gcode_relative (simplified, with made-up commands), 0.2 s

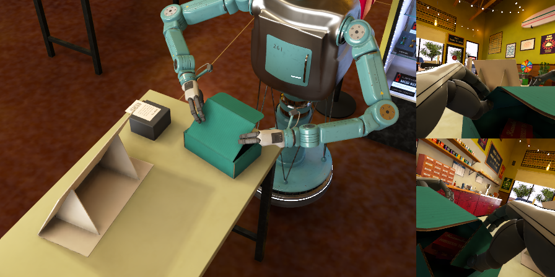R 575 -104 121, 19 62 -76, 81 34 48, 63, tips 14 7 124, 21 86 126, 4 86 125. L 597 79 134, 17 -88 -44, -85 10 -51, 1, tips 12 -41 122, 20 -54 123, 4 -61 125. Base. Camera 1690 704 1385, -58 -41 -71, -57 82 -1

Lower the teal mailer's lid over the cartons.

T1 G91 G1 X0.0 Y0.1 Z-0.4 A0.0 B0.0 C0.0 S62.3
T1 M100 (thumb) 1.2 -0.4 -0.5
T2 G91 G1 X-0.4 Y0.3 Z-0.1 A0.0 B0.0 C0.0 S0.0
T2 M100 (thumb) 1.6 -0.4 0.1
T2 M100 (index) 0.7 -1.6 1.3
T2 M100 (middle) -0.1 1.0 -1.1
